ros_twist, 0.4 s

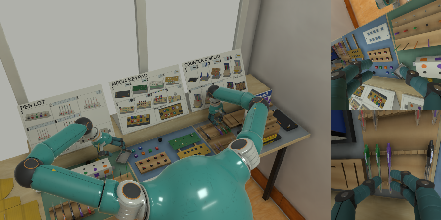R 537 -492 74, 0 -22 -98, 1 98 -22, 15, tips 0 -16 145, 12 16 147, -12 15 146. L 421 160 235, 1 -50 -86, 34 82 -47, 50, tips 0 34 145, 12 -33 147, -12 -32 146. Base. Camera -542 394 1259, 69 -35 -63, -45 -89 0

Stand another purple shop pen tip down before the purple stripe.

right_twist: {linear: {x: 0.000, y: -0.001, z: -0.043}, angular: {x: 0.00, y: 0.00, z: 0.00}}
right_gripper: {position: 0.015}
right_thumb: {thumb_x: 0.000, thumb_y: 0.000, thumb_z: 0.000}
right_index: {index_x: 0.000, index_y: 0.000, index_z: 0.000}
right_middle: {middle_x: 0.000, middle_y: 0.000, middle_z: 0.000}
left_twist: {linear: {x: 0.000, y: 0.000, z: 0.000}, angular: {x: 0.00, y: 0.00, z: 0.00}}
left_gripper: {position: 0.050}
left_thumb: {thumb_x: 0.000, thumb_y: 0.000, thumb_z: 0.000}
left_index: {index_x: 0.000, index_y: 0.000, index_z: 0.000}
left_middle: {middle_x: 0.000, middle_y: 0.000, middle_z: 0.000}
cmd_vel: {linear: {x: 0.000, y: 0.000}, angular: {z: 0.000}}
